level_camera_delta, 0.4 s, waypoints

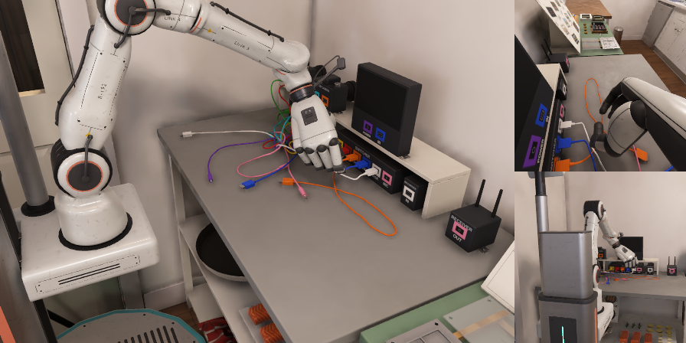R 214 563 1001, 46 87 17, -3 21 -98, 10, tips 24 44 155, 25 89 157, 9 62 106, -14 57 94, -31 55 85. Base. Camera 1504, 0 51 86, 100 1 0

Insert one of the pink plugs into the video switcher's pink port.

R471491504492548504499t500500500i500500500m500500499r500500500l501500500 B500500500
